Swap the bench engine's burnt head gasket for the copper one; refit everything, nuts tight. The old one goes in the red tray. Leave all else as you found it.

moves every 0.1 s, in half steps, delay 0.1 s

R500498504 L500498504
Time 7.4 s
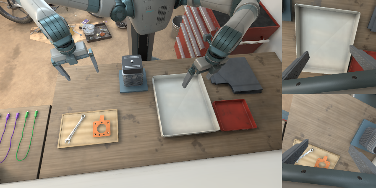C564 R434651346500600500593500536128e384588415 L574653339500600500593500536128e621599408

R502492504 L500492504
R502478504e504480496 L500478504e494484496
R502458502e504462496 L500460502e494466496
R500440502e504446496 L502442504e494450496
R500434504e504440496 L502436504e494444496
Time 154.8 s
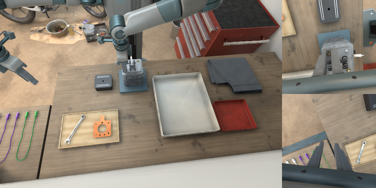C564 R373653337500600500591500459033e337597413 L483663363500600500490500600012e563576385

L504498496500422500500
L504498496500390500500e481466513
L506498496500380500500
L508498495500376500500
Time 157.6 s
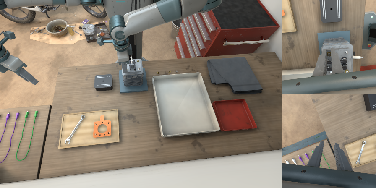C564 R373653337500600500591500459033e337597413 L483663363500600501473500596012e562575386

L508498493498358500500
L506498496498398500500
L504498498498442500500
hold
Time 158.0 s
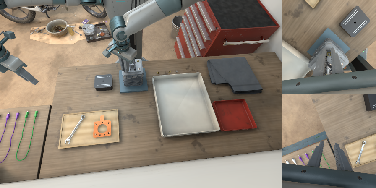C564 R373653337500600500591500459033e337597413 L484663362500600500413500549012e559567390

L502498500
hold
hold
L500498502498548500510
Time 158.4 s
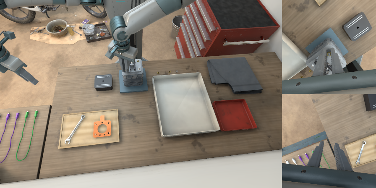C564 R373652337500600500591500459033e337597413 L484663362500600500408500540012e559566390

L498498504498594500506
L497498508500632500500e516548475
L497498510500646500500e514550475
L497498512500650500500
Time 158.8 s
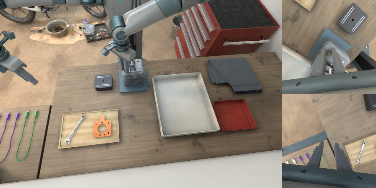C564 R373653337500600500591500459033e337597413 L483663362500600500423500564018e561570388

L499498512500650500500
L501498512500650500500
L505498512500648500500e515548481
L507498512500648500500e515542485
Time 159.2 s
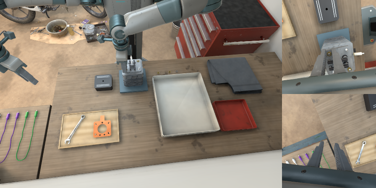C564 R373652337500600500591500459033e336597413 L483663363500600500507500600018e564578384

L509498509500642500500
L505500508500604500500
L502498506500550500482
L500500502500476500500
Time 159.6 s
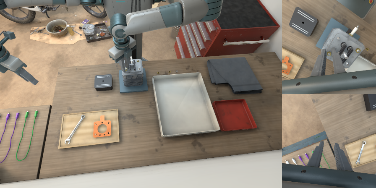C564 R373652337500600500591500459033e336597413 L484663365500600500575500567018e566584382

L498498500500416500500
L498498496500376500500e481464511
L498498494500358500500
L500498494500352500500
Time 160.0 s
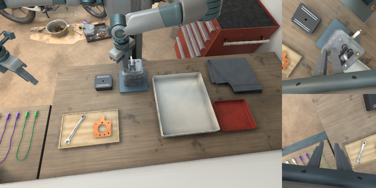C564 R373653337500600500591500459033e336597413 L483663364500600500553500585012e565582383

L502498494500350500500
L504498494498350500500e479454518
L506498494498350500500
L508498493498350500500
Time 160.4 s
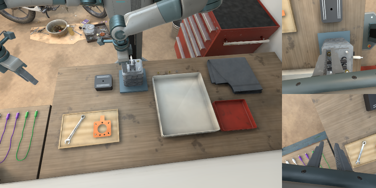C564 R373652337500600500591500459033e337597413 L483663363500600500473500596012e563575386

L510498495500358500500e478452524
L508498497500396500500e479464518
L506498500500450500510e487484509
L502498502500524498506
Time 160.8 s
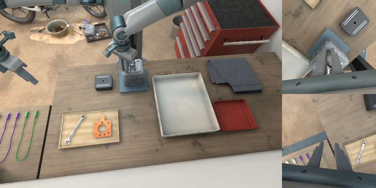C564 R373653337500600500591500459033e336597413 L484663362500600500417500555012e560567390

L500498504500586498500
L497498508498626500500
L497498510498642500500e516550475
L497498512500648500500e516548477
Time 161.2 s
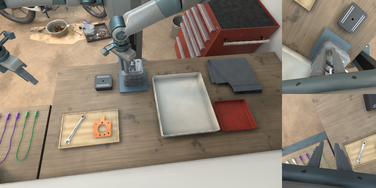C564 R373653337500600500591500459033e337597413 L484663362500600500431500572018e561570388

L499498512500648500500
L501498512500650500500
L503498512500650500500
L507498510500650500500e513546483
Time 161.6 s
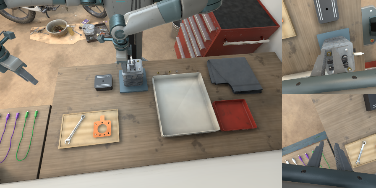C564 R373652337500600500591500459033e336597413 L483663363500600500496500600018e564578385

L507498510500642500500
L507498508500602500500
L502498506500550500482
L500498502500476500500
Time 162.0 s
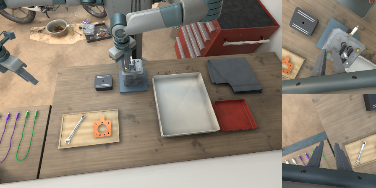C564 R373653337500600500591500459033e336597413 L484663365500600500575500567018e567584382

L498498498500416500500
L498498496500374500500e481462511
L498498494500358500500
L500498494500352500500
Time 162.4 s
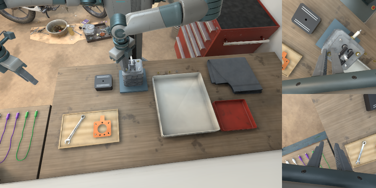C564 R373653337500600500591500459033e336597413 L483663364500600500553500585012e566582383

L502498494500350500500
L504498494500350500500e479456518
L506498494500350500500
L508498493500350500500
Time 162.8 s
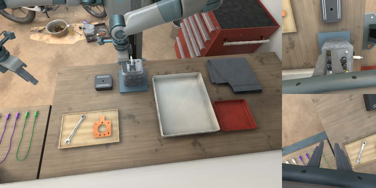C564 R373653337500600500591500459033e336597413 L483663363500600500472500596012e563575386

L510498495500358500500
L508498497498398500500
L506498500498442498500
hold
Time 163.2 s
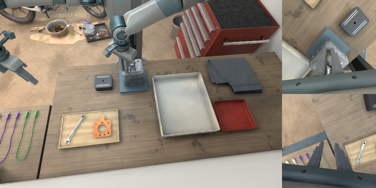C564 R373653337500600500591500459033e337597413 L484663362499600500413499549012e560568389

hold
L502498502500498500500
hold
L502498502500526500510e498508494
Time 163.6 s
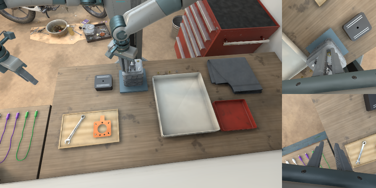C564 R373653337500600500591500459033e337597413 L484663362500600500409500540012e560567390

L498498504500570500506
L498498506500612500500
L497500508500636500500
L499500510500646500500e514550477
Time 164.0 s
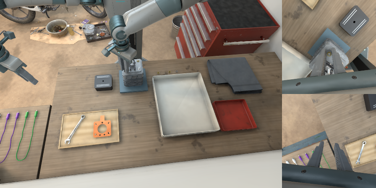C564 R373652337500600500591500459033e336597413 L483663362500600500424500565018e561569388

L499498512500648500500
L499498512500650500500
L501498514500650500500
L505498512500650500500e513546483
